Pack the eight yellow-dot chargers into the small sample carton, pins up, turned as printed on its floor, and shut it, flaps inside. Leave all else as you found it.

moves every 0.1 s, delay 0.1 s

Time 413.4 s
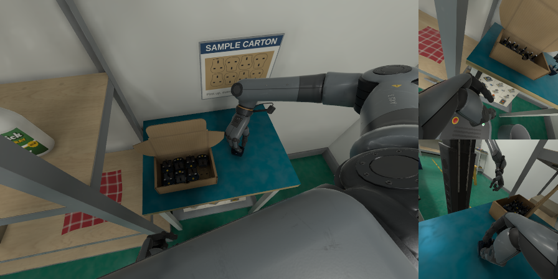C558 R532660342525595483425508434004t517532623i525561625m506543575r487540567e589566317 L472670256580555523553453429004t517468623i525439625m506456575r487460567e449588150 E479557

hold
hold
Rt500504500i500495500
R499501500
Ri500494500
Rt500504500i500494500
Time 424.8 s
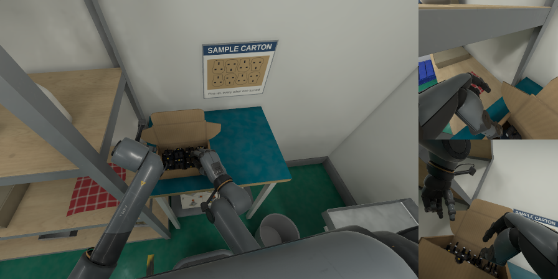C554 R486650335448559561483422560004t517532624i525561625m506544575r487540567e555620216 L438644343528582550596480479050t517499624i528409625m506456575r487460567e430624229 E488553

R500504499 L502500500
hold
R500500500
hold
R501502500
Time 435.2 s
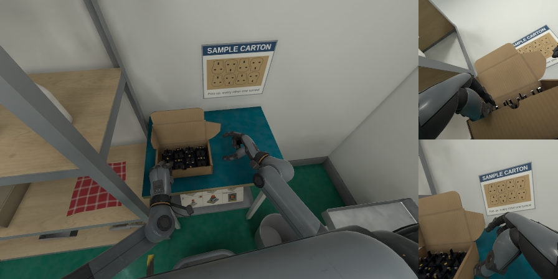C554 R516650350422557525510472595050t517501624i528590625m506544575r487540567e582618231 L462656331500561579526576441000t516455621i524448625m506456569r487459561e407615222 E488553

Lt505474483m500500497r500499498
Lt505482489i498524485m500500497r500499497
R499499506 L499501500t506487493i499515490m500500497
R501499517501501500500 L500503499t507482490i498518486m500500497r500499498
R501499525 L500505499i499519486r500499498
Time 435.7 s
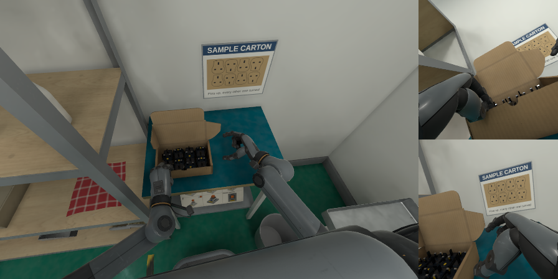C554 R516650350422557525510472596050t517501624i528590625m506544575r487540567e582618232 L462657331500562579526576440000t512447616i523463618m506455566r487458558e407615222 E488553

R500500527500501500500
R497500522 L499506500t508483491i499520486
R492500513
R488500505 L500506499
R484500500 Lt508483492i498522484
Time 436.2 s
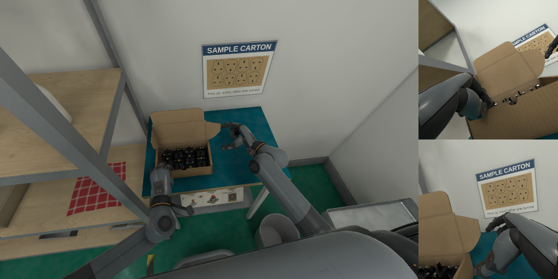C554 R514649362422557526511472595050t517501624i528590625m506544575r487540567e578621242 L462658331500561579526576441000t512444615i523463619m506454565r486457556e407616222 E488553

R486500499 L500507500
hold
R498501500 Lm500501499
R500501501
Lt509482490
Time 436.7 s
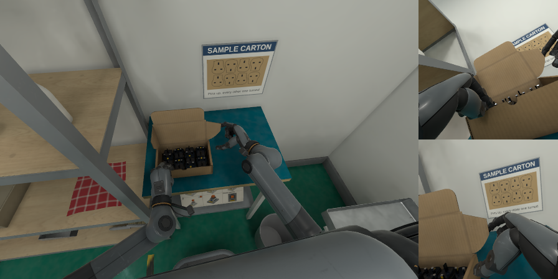C554 R510649362422557526511471595050t517501624i528590625m506544575r487540567e574623242 L462658331500561579526576441000t512445617i523462620m506453565r486457556e407616222 E488553

Li498523483
hold
R500501502
hold
R500501502 Li498523482
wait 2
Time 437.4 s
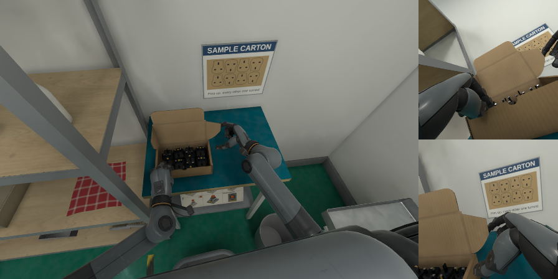C554 R510649362422557526511471595050t517501624i528590625m506544575r487540567e574623242 L462658331500561579526576441000t512445617i523463619m506453565r486457556e407616222 E488553

R499501500t500503500i500499500
R498501498t500508500i500494500 Li499522484
R498500497t500512500i499490500
R499500497t500511500i499490500 L499506499
R500500496t500509500i499491500 Li498523483
R501500494t500502500i500498500m500500499r500500499 L499507499
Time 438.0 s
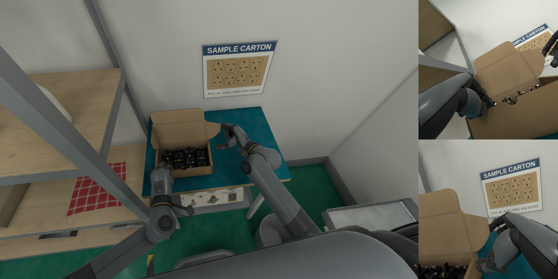C554 R509649360422557526511471595033t517513624i527581625m506544575r487540567e573623240 L462658331500561579526576441000t512445617i523462620m506453565r486457556e407616222 E488553

R501501491t500504500i500496499m500500497r500500497
R501501489t500504500i500496499
R500501488m500500497r500500497
R498501486t500504499i500495499m500500497r500500497
R496501485t500498500i500498500m500500503r500500503
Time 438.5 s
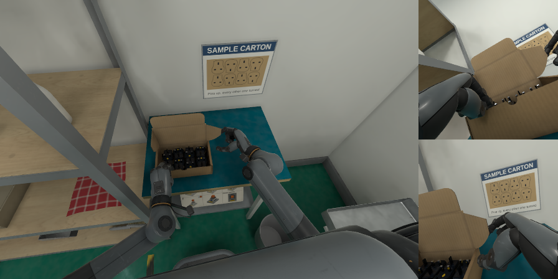C554 R510649356422557526511471595026t517518624i526578625m506544572r487540564e574622236 L462658331500561579526576441000t512444617i523462620m506453565r486457556e407616222 E488553

R493501485
R491501486500500499500
R489500488t500499500
R486500490i500497500
R484499493499500499500i500496500
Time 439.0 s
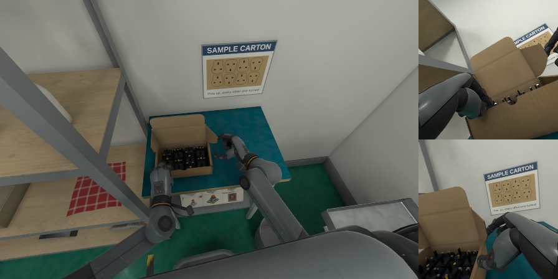C554 R506650347423558527511471595028t517517624i526578625m506544575r487540567e569622227 L462658331500561579526576441000t512444617i523462620m506453565r486457556e407616222 E488553

R483498495
R482497498500499499500e491501500
R483497500500498499500i500497500e496502505
R484496503e496502508
R484497505499499499500e497503510
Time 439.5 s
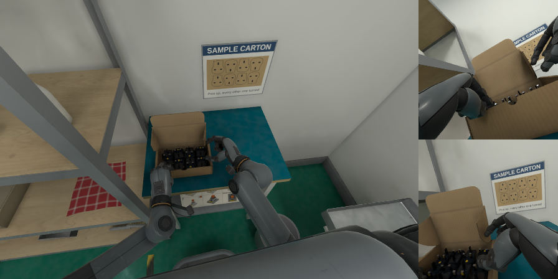C554 R497648345423559525510472596026t517517623i526575625m506544575r487540567e563623227 L462658331500561579526576441000t512444617i523462620m506453565r486457556e407616222 E488553

R484497507499498499500e499503513
R486498509500498499500e501503515
R487498510500499499500i500501500e502503516
R489499511i500502500e501503516
R491499511500499499500i500503500
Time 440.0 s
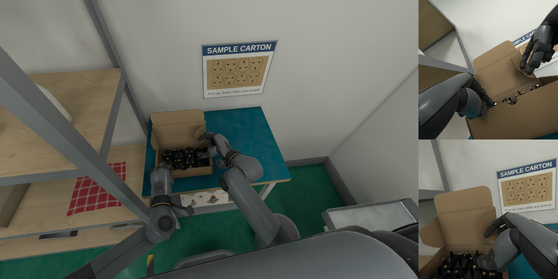C554 R491647349424561523507472596025t517517623i526573625m506544575r487540567e563624233 L462658331500561579526576441000t512444617i523462620m506453565r486457556e407616222 E488553

R495501509
R497501507i501504500
R499501506
L500507500
R500501497i501504500
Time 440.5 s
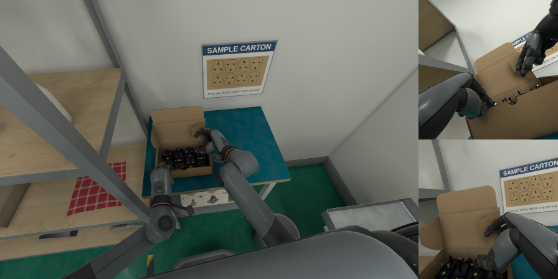C554 R488647353424561522506472596026t517517623i526575625m506544575r487540567e563625238 L462658331500561579526576441000t512444617i523463619m506453565r486457556e407616222 E488553

R501501488
R503500478
R504500472
R504501468
R504501469
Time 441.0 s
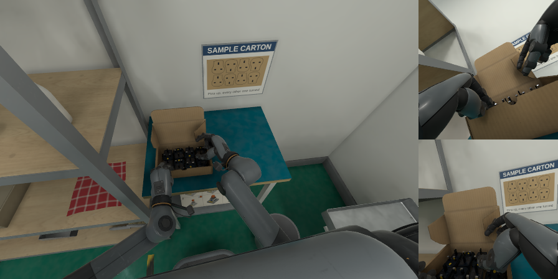C554 R490647342424561523506472596028t517517623i526578625m506544575r487540567e564622226 L462658331500561579526576441000t512444617i523463619m506453565r486457556e407616222 E488553

R502501481i500499500
Ri500498500
hold
hold
R497477505503493498500t500497500i500502500
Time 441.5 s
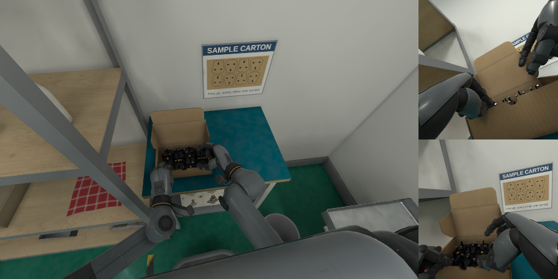C554 R491647335424561523506472596027t517517623i526577625m506544575r487540567e565621221 L462658331500561579526576441000t512444617i523463619m506453565r486457556e407616222 E488553

R495454510506485496500t500492500i501507500
R495444512507481495500t500486500i501513500
R495444512507481495500t500487500i501512500 L499507500
R494445512508481495500
R493445513508481495500
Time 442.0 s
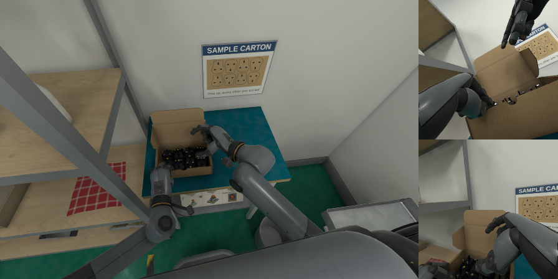C554 R488623339425565509478462590047t517503624i527589625m506544575r487540567e590616250 L462658331500561579526576441000t512444617i523463619m506453565r486457556e407616222 E488553

R491447515508480495500t500499500
R488451519508479495500
R483466530508479495500
R480485541508480495500
R480503546507482495500e480464556
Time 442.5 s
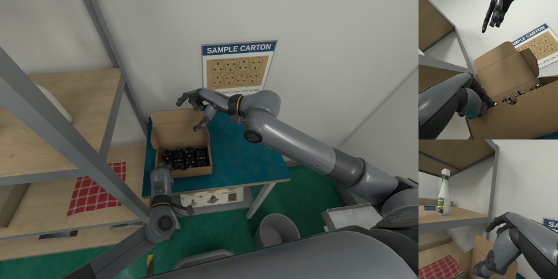C554 R482600350432573492444454568050t517501624i528591625m506544575r487540567e601588289 L462658331500561579526576441000t512444617i523463619m506453565r486457556e407616222 E488553

R481514542507485496500
R487514524504490498500
R495507510
L500507499
R500501501
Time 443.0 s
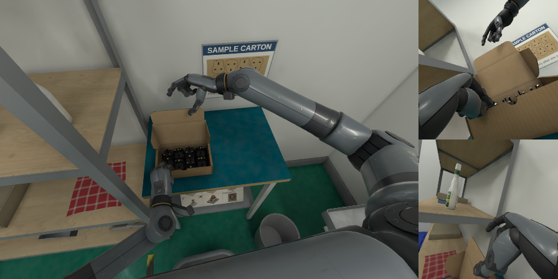C554 R477603363437577486430452553050t517501624i528591625m506544575r487540567e592585300 L462658331500561579526576441000t512444617i523463619m506453565r486457556e407616222 E488553

hold
hold
hold
hold
R499513504t500506500i499494500
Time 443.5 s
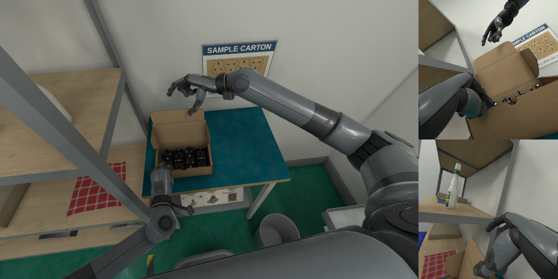C554 R477604363437577486430452553050t517501624i528591625m506544575r487540567e592585300 L462658331500561579526576441000t512444616i523463619m506453565r486457556e407616222 E488553

R498524507t500510500
R498529506t500505500i500494500
R499526503t500504500i500495500
R499524501t500499500i500498500
R500519501t500504500i500495500m500500499r500500499
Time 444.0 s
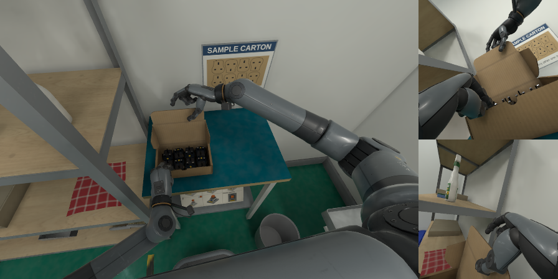C554 R476616365437577486430452553038t517509624i527583625m506544575r487540567e588591299 L462658331500561579526576441000t512444616i523463619m506453565r486457556e407616222 E488553

R500515501t499500500i500498500m500500501r500500501
R500510501501500501500t500499500i500498500m500500501r500500501
R499507499506497505500t500504500i499495500m500500499r500500499
R498506497511494509500t500499500i500499500m500500499r500500499
R498507496513492511500t501504500i500497500
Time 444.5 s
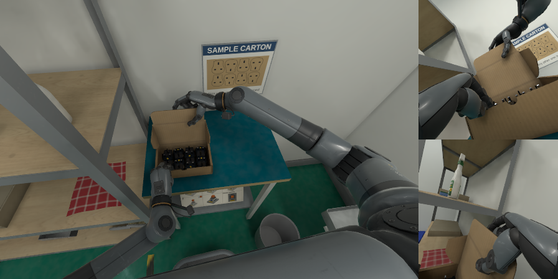C554 R475622364433573489431443545033t517511624i526578625m506544574r487540566e585597295 L462658331500561579526576441000t512444616i523463619m506453565r486457556e407616222 E488553

R498507496513492511500t500501500i500503500m500500501r500500501
R498506497514494510500t500501500
R498505498515495509500
R499503498517498506500
R500502498519500504500i500501500
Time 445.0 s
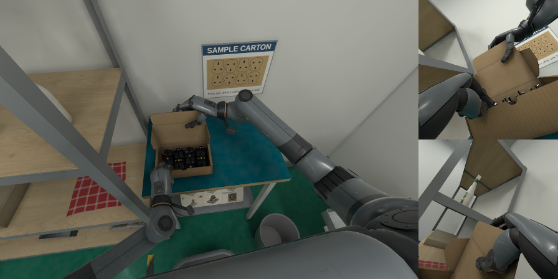C554 R474623362422562500439423520034t519512624i527581625m506544575r487540567e578608288 L462658331500561579526576441000t512444616i523463619m506453565r486457556e407616222 E488553

R499502497520501503500t498500500e497509488 L499506499
R499502497519502502500t496500500
R499502497519502500500 L499507500
R500503497520502499500
R500504497521502498500
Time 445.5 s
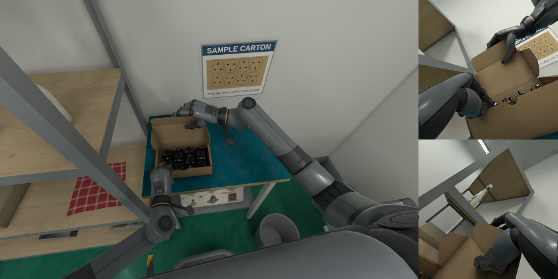C554 R474624361420556523442419495034t522512624i527581625m506544575r487540567e577613281 L462658331500561579526576441000t512444616i523463619m506453565r486457556e407616223 E488553

R500505498521503497500t493499499
R500508499521503498500t492498499
R500511499521503499500t491497499
R500514499521504498500t490495500i500499501
R501516499520504497500t489494500
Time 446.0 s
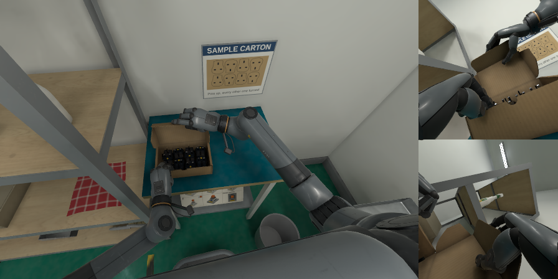C554 R475626359423544546440426471030t519517623i527582625m506544575r487540567e574618273 L462658331500561579526576441000t512444616i523463619m506453565r486457556e407616223 E488553

R501517499520504497500t490491500i500498501
R501516499517505497500t492489500
R501515496506506498500t493487500i500498500e500504486
R501513493494505500500t494485500e506502487
R500512491488505502500t496484499i500497499e507502487 L500507500
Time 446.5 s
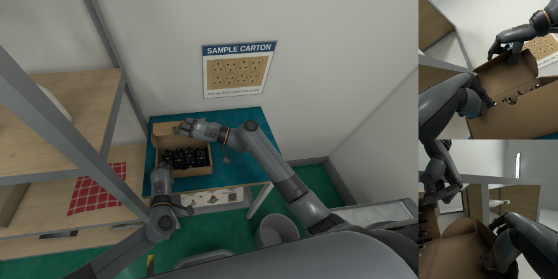C554 R476631357428536560436431465032t513515623i527583626m506544575r487540567e572621264 L462658332500561579526576441000t512444616i523463619m506453565r486457556e407616223 E488553

R500511491486505503500t500495500i500501499e507501486
R500509490485505503500t505511500i500499500m500500498r500500498e507500487
R499508490485505503500t507516500m500500497r500500497
R499509490486505503500
R499510490487506503500t501505500i500498500m500500497r500500497
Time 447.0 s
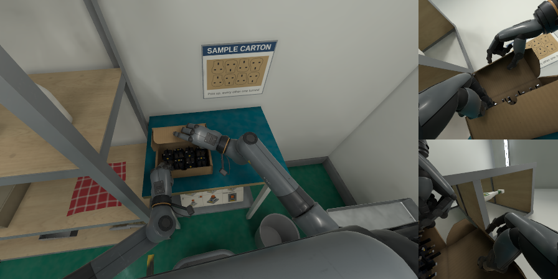C554 R476634351431545557439422488031t517517623i527584625m506546573r487540565e575621258 L462658331500561579526576441000t512444616i523463619m506452565r486457556e407616223 E488553

R500510490487506503500t498501500i500497499m500500497r500500497
R500509489487506503500t500501500m500500497
R500509490488506504500t500491501i500497500m500499502r500501503
R500509490489505504500i500496500m500498504
R499507495493503502500t500492500r500501505
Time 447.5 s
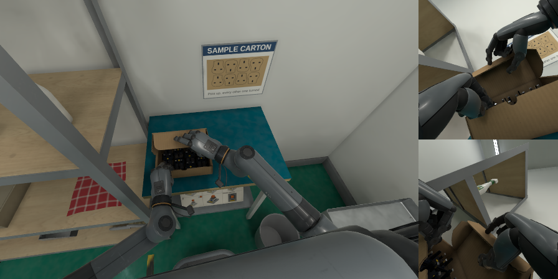C554 R477638344433553553445417513033t517515624i527583625m506545572r487541564e580621251 L462658331500561579526576441000t512444616i523463619m506452565r486457556e407616223 E488553

Ri500496500m500499503r500500504
Ri500496500m500500501r500499504
R500501502500500500500r500498503
Ri500496500
hold
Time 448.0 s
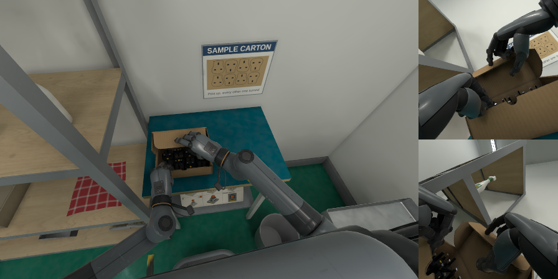C554 R477639344434553553446417515034t517512623i527581625m506544575r487540569e580620250 L462658331500561579526576441000t512444616i523463619m506452565r486457556e408616223 E488553

R499502501r500499500
hold
Rr500499499
R499501504502498498500i500498500
R498501507505496497500
R499502504502498498500r500500499
R499505497495502501500 Li498521484
